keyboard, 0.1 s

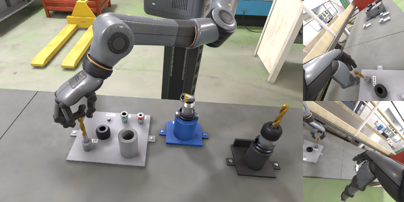R -332 176 711, 0 100 0, -50 0 -87, 96, tips 17 -13 122, 29 106 124, 6 107 125, -18 107 121. L -174 381 381, 0 100 0, 87 0 50, 29, tips 17 -24 123, 26 -69 125, 6 -70 124, -13 -40 66. Base. Camera 519, 1 65 76, 100 -2 0

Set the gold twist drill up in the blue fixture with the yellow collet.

L> f8 x6 thumb 0 -1 0 index 0 2 0 middle 0 2 0
